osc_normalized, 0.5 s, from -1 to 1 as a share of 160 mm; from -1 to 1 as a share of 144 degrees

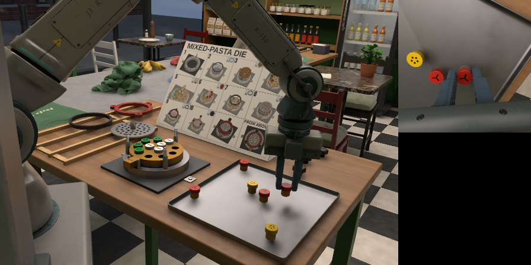R 97 -540 49, 0 0 -100, -43 -90 0, 22. Base. Camera -528 -142 437, 89 -28 -36, -29 -96 3

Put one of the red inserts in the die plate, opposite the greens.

[0.561, 0.452, 0.254, 0.001, 0.017, 0.139, 1.00, 0.000, 0.000, 0.000]
